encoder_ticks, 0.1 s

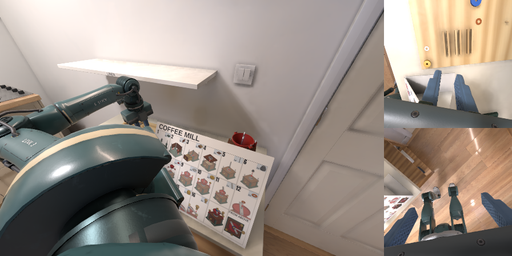R joints 136 36 -105 99 -52 98 -119, 391 -143 418, 0 0 -100, 0 -100 0, 110. L joints 97 127 -90 108 -93 91 85, 173 619 195, 10 5 -99, 96 25 11, 24. Torso joints 411. Base. Head 57 34. Camera 77 74 557, 45 69 -56, 84 -54 0
3598,2455,857,3176,1462,3161,697,110,3157,3496,1029,3273,984,3085,3012,24,411,0,0,2048,2699,2439

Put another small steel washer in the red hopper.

3598,2454,857,3177,1462,3161,697,110,3165,3511,921,3249,967,3030,2999,24,412,0,0,2048,2699,2438
